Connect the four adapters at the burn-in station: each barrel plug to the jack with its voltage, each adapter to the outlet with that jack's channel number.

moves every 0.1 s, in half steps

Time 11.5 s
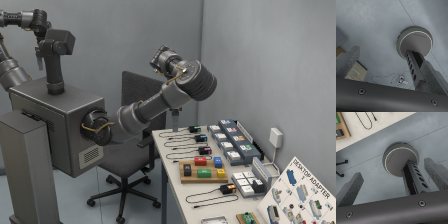C526 R507676588500600500504500400110e521606526 L351667706500600500579500439110e300591669

R501500496 B500500523
B500500511
L504500499 B504500503
R502500498 B512500499
B523500499
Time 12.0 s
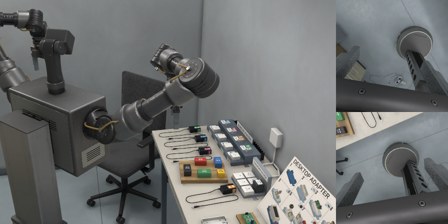C526 R508676593500600500507500400110e525607533 L348666706500600500581500441110e297591667

B533500500
B542500500
B550500500
B556500500
B562500500
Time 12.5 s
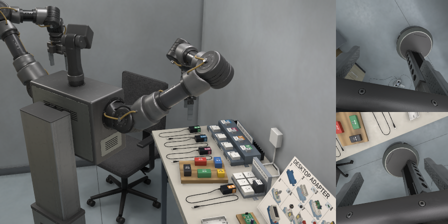C526 R524676615500600500507500400110e539607552 L364667728500600500581500441110e311591686

B565500500
B569500500
B568500500
B567500500
B564500500
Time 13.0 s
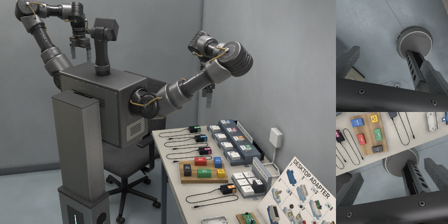C526 R546676645500600500507500400110e560607581 L386667758500600500581500441110e332591715

B560500500
B554500500
B547500500
B538500500
B529500500
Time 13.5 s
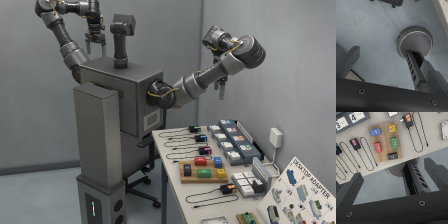C526 R561676666500600500507500400110e576607603 L401667779500600500581500441110e349591737

B519500500
hold
B502500497
B500500491
B500500482
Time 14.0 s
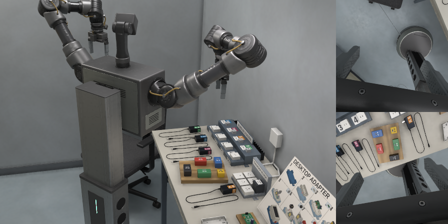C526 R562676666500600500505500400110e579607606 L404666781500600500580500440110e353591742

B499500473
R504502501 L507500503 B500500465
B500500457
B500500451
L499498498 B500500444
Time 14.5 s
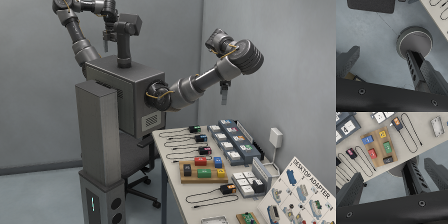C526 R563676647500600500490500400110e571607588 L425667786500600500570500428110e366591754

B500500438
B500500432
R502500499 L503500501 B500500428
B500500424
B500500421
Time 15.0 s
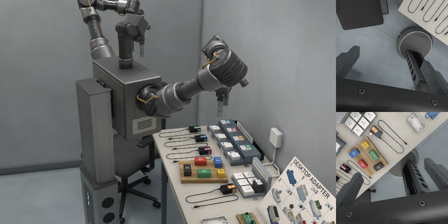C526 R558676616500600500464500407110e550607557 L461667786500600500549500413110e395591770

B500500418
L499500498 B500500417
R499500499 B500500416
B500500417
B500500418
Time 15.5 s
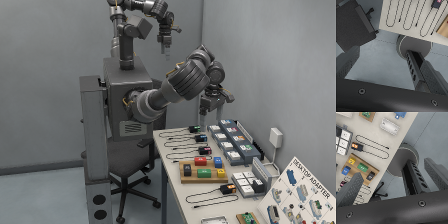C526 R541676582500600500437500422110e516607529 L501667774500600500519500402110e433591780

B500500419
B500500422
B500500425
B500500430
B500500434
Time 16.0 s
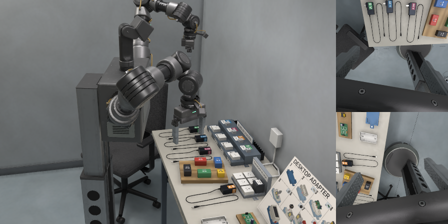C526 R517676558500600500418500443110e477607513 L533667753500600500491500400110e470591777

B500500441
R501500503 B500500448
B500500454
L500500502 B500500461
B500500468
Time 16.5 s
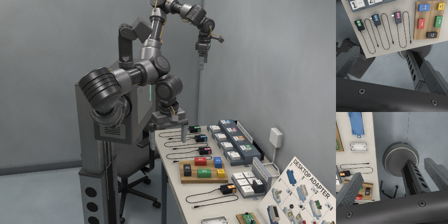C526 R500676546500600500409500458110e451607509 L549667735500600500474500404110e493591770

L498500502 B500500477
B500500485
R502498502 L497500504 B500500493
hold
hold
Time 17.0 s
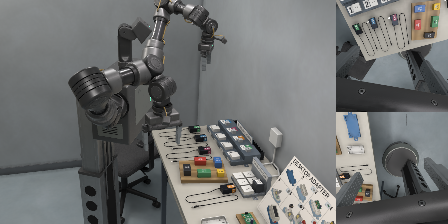C526 R496676544500600500408500462110e444607509 L552666732500600500470500405110e498591768

hold
hold
hold
E495504
E474517
E447535
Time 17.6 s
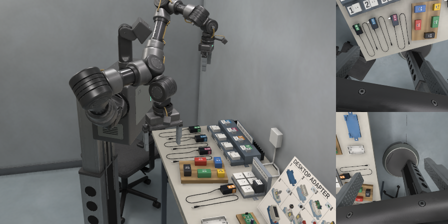C526 R496676544500600500408500462110e444607509 L552666732500600500470500405110e498591768

E426549
E425549
E446535
hold
hold
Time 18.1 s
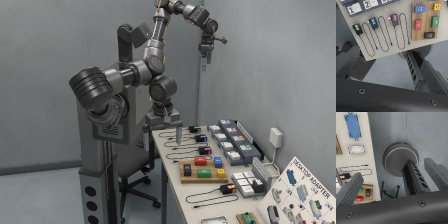C526 R496676544500600500408500462110e444607509 L552666732500600500470500405110e498591768

hold
hold
hold
hold
L498524500489498505485
L495552503479498507465
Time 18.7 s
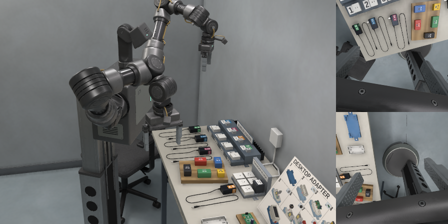C526 R496676544500600500408500462110e444607509 L552668732499600498470498404110e499592769

L494576508470496511500
L494584510464496513460
L494586508460496514473
L493586504462496513469
L492586500463496515500
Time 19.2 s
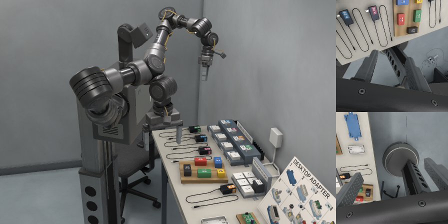C526 R496676545500600500408500462110e444607509 L550688733489594468476466409042e503619790

L492586494463496515482
L492586483465496517500
L493588473465498519493
L492588459466500521500
L491590445466500521500
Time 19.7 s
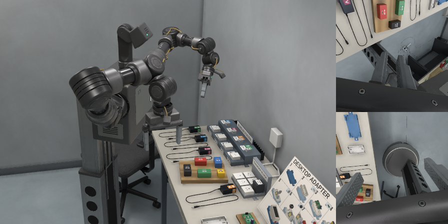C526 R496676545500600500408500462110e444607509 L548710728476576440485436425017e507647799

L491586430470502522500
L491582422473502523500
L492578414477504524500
L491572412481506523500
L490566406487508522500
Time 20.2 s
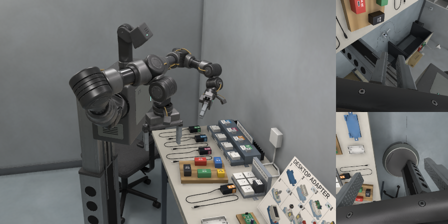C526 R496676545500600500408500462110e444607509 L546731709461554426498419442017e520678794

L487560402491510523500
L484554399497510523500e562602425
L483548397504512524500e568570422
L483544397507514521500e574552414
L485544395511514520500e576544406
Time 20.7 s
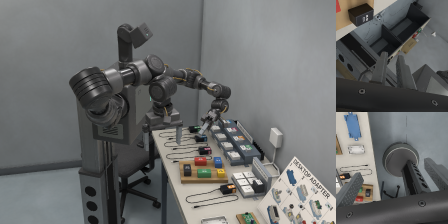C526 R496676544500600500408500462110e444607509 L542744683444543429509419443017e537701775

L485544397517512519500e575534400
L487546396522512515500e575524392
L492548399528512512500e574512381
L494550399531512511500e573502369
L497550400537510510500e565496361
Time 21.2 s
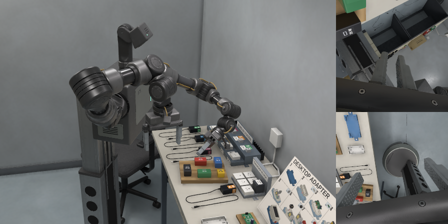C526 R496676544500600500408500462110e444606509 L539756657430547445513433427017e556707746

L497548402539506507500e552496358
L496548404540502505500e542488358
L497546410540500503500e528486362
L498544414541496498500
L497544418541492498500
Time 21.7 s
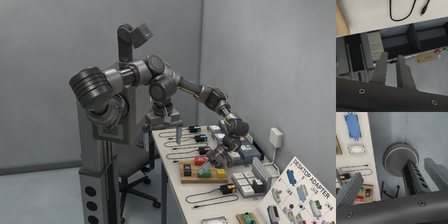C526 R496676544500600500408500462110e444607509 L539768634427559465514463408017e565705710

L498540422538490497500
L496540425538488497500
L497538427538488497500
L498540431534490496500
L500538440524492496500
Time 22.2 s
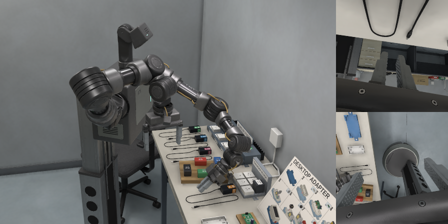C526 R496676544500600500408500462110e444607509 L538778615430569480522494403017e559703676

L503534454514496497500
L506520474506498499500
hold
L502502501
hold
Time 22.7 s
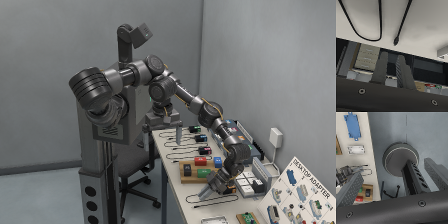C526 R496676544500600500408500462110e444607509 L539783608431571483524500403017e552701661

hold
L493516496
L484532492500502500500
L481540490500504500500
L486536491
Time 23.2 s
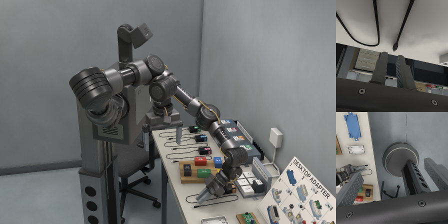C526 R496676544500600500408500462110e444607509 L536788607431570484523500403017e547703656

L490528494500502498500
L493520498
L498512499
L500510500
hold
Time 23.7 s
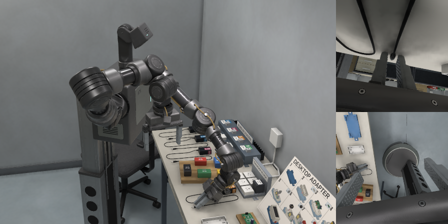C526 R496676544500600500408500462110e444607509 L535793606431571484522500402017e543706653

L500504500
hold
L500504500500500500483
hold
hold
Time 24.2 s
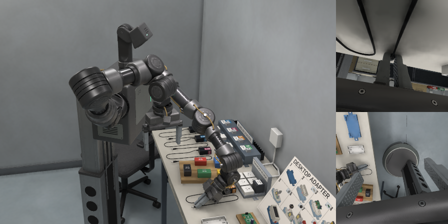C526 R496676545500600500408500462110e444607509 L535793607431571485522500402008e543706653

hold
hold
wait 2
L507484502487508499500
L514460507473516500500
L526428514461524499500
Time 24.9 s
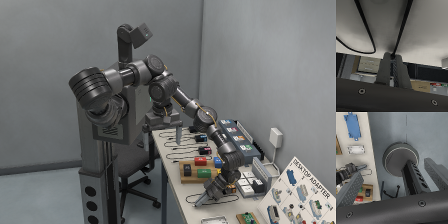C526 R496676544500600500408500462110e444607509 L536790607430570482517492402008e547704656

L529402520454530499500e583460595
L530380524452534495500e587440607
L525370525455532494500e575430599
L520364524461528493500e558428589
L520364522465526492500e543430578
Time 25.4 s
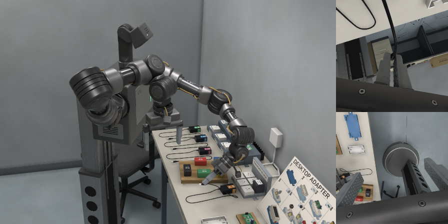C526 R496676545500600500408500462110e444607509 L543761612428565475490456411008e566691681

L518364524467522490500e541424575
L517364527470520487500e534414572
L516364531472518484500e524412574
L512368532473516484500e520422567
L512368534475512483500e511426571
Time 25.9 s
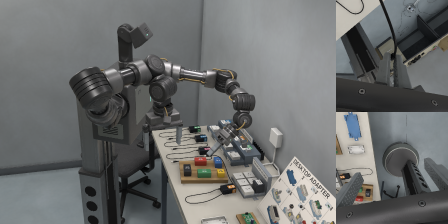C526 R496676544500600500408500462110e444607509 L547727619432567470469437429008e574670700

L513370536477510483500e509428570
L516372539477508481500e501432572
L517374543476506479500e496432577
L518376549478504478500e490432577
L519378555478500478500e483436582
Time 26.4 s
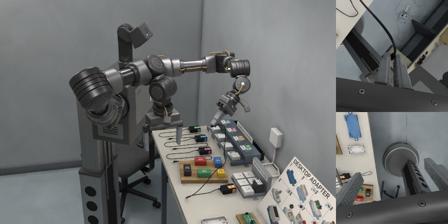C526 R496676544500600500408500462110e444607509 L551695629443572460453431444008e573653718

L524384564478496477500e475442594
L530398575480494476500
L543424595481490474500
L555456608481486474500
L565490616482480476500
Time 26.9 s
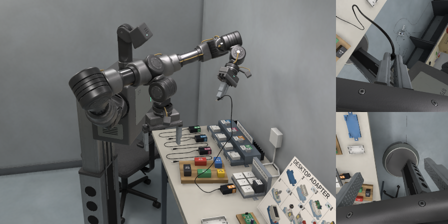C526 R496676544500600500408500462110e444607509 L560673650463574443442434452008e565643746

L567516616487478479500
L566536614489478478500e434534612
L565550610493478479500e432536603
L562564602495478479500e432542593
L559574599497476480500e433546580
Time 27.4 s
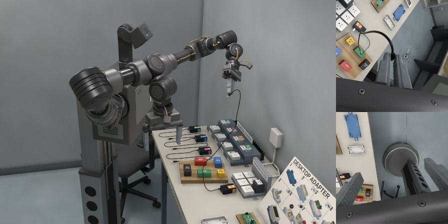C526 R496676544500600500408500462110e444607509 L577682678489572432439440447008e549652773

L558584597498476482500e433546572
L558588595498476482500e433544563
L554592590500476482500
L551598584504476481500
L547606577506476482500
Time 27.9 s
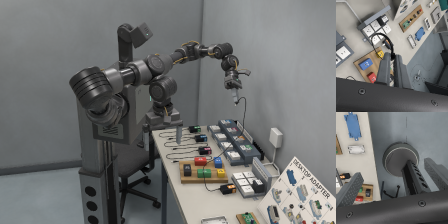C526 R496676545500600500408500462110e444607509 L591705701514571431443449436008e533663788

L544610572506476484500
L543614568506476484500
L541616568508476484500
L537618569508476484500
L533616568510478483500
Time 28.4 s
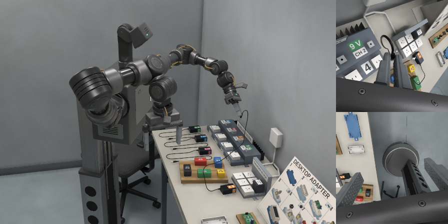C526 R496676544500600500408500462110e444607509 L601733719537572441451461422008e524668793

L527616570513478485500
L522612567513478487500
L517608555511480487500
L513598538507484486500
L507580521501490487500
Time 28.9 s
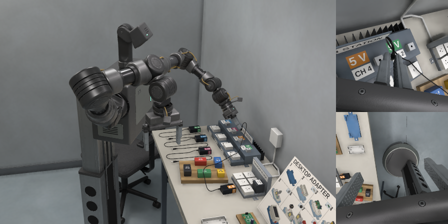C526 R496676544500600500408500462110e444607509 L607761735554571456461475411008e524675792

L503560505498494490500e514524488
L501534498
hold
hold
hold
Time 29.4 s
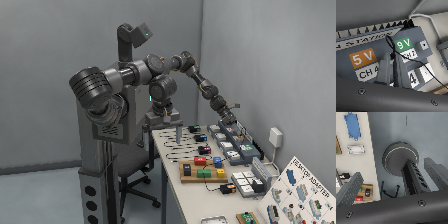C526 R496676544500600500408500462110e444607509 L607769736558569457462476411008e526679791

hold
hold
hold
L501500498
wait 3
L501504498
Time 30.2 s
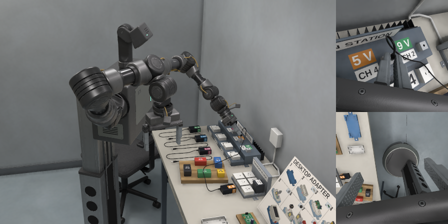C526 R496676544500600500408500462110e444607509 L607769735558569456462476411008e526679790

L501508498
L502510500
L500508502
L501506504
L500504502501500498500
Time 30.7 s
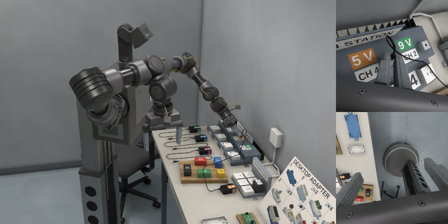C526 R496676544500600500408500462110e444607509 L608771735558569456462476411008e527680790

L500504500513500493500
L499504496524500490500
L498504492534500488500
L496506493534500486500
L497506495522500491500
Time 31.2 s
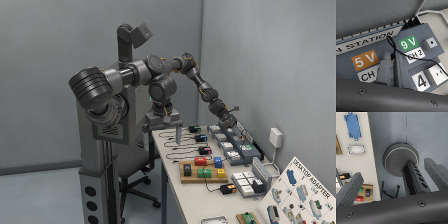C526 R496676544500600500408500462110e444607509 L608771734565570471461498408008e528681789

hold
L500504500
hold
hold
L500512500501500504500
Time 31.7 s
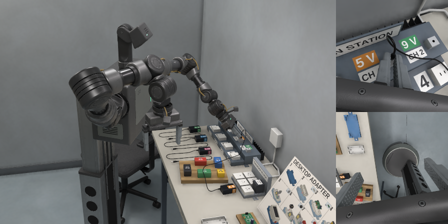C526 R496676544500600500408500462110e444607509 L607771734566570473461502408008e528681789

L500520500
L500526498501500504500
L500530500
L502528500501502506500
L500520500
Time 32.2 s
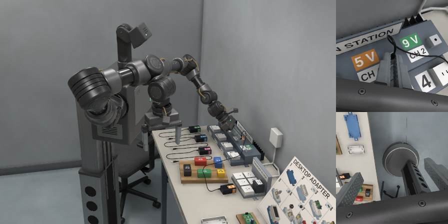C526 R495676544500600500408500462110e444607509 L608773734566570473461502408008e529683788

L500514500501500504500
L500506500500500502500
L500500500
L500496500
L500494500
